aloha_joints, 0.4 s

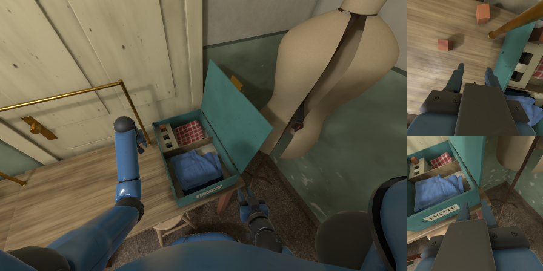R joints -29 -55 139 -44 -37 53, 304 -198 155, 86 0 -51, 0 -100 0, 30. L joints 6 22 93 -3 -103 14, 594 282 133, 20 8 -98, 35 -93 0, 50. Torso joints 711. Base. Head -6 53. Camera 105 -8 829, 60 -6 -79, -10 -100 0
[0.104, 0.377, 1.628, -0.060, -1.792, 0.239, 0.53, -0.505, -0.963, 2.435, -0.766, -0.644, 0.926, 0.31, 0.711, 0.000, 0.000, 0.000, -0.099, 0.918]

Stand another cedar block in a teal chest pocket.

[0.236, 0.368, 1.549, -0.040, -1.717, 0.157, 0.53, -0.502, -0.961, 2.434, -0.763, -0.643, 0.921, 0.31, 0.711, 0.000, 0.000, 0.000, -0.098, 0.918]
